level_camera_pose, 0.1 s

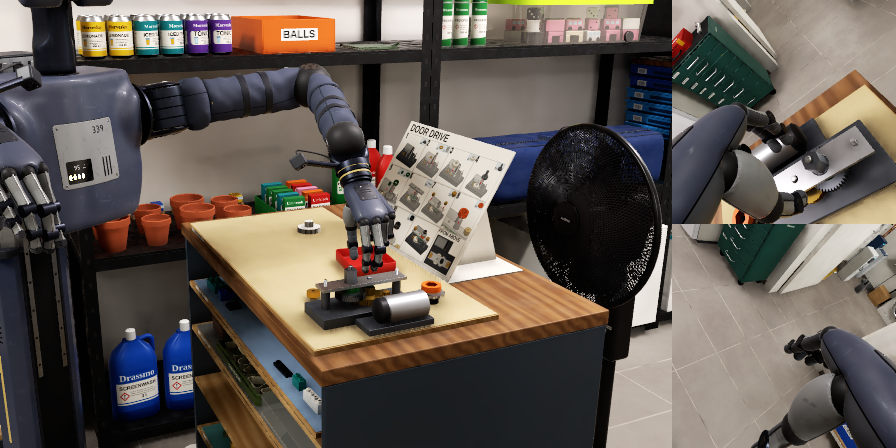R -373 284 910, 0 100 0, 82 0 -58, 96, tips 15 -12 123, 21 106 124, 4 106 125, -13 107 122, -28 104 102. L 48 471 1342, 0 100 0, -41 0 91, 50, tips 15 -14 124, 24 -79 126, 7 -79 126, -10 -40 66, -22 -39 59. Base. Camera 590, 0 29 96, 100 0 0
R407571477500600500582500442096t500500500i500500500m500500500r500500500l500500500 L512618585500600500459500591050t500500500i500500500m500500500r500500500l500500500 B500500500

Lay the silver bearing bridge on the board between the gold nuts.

L512623586500600500458501591050
